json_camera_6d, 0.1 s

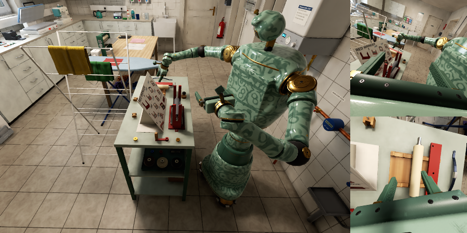R -144 -341 1468, -41 58 70, -26 -81 52, 60. L 154 -106 725, -19 -57 80, 98 -18 10, 110. Base. Camera 834, 2 -77 -64
{"right": {"position": [-0.144, -0.341, 1.468], "rotation": [-0.871, -0.031, -0.489, -0.263, -0.812, 0.521], "gripper": 0.060}, "left": {"position": [0.154, -0.106, 0.725], "rotation": [-0.087, -0.798, -0.596, 0.978, -0.183, 0.102], "gripper": 0.110}, "base": [0.000, 0.000, 0.000]}

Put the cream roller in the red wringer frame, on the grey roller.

{"right": {"position": [-0.152, -0.338, 1.522], "rotation": [-0.881, -0.213, -0.423, -0.071, -0.823, 0.564], "gripper": 0.060}, "left": {"position": [0.154, -0.106, 0.725], "rotation": [-0.086, -0.798, -0.596, 0.978, -0.182, 0.103], "gripper": 0.110}, "base": [0.000, 0.000, 0.000]}
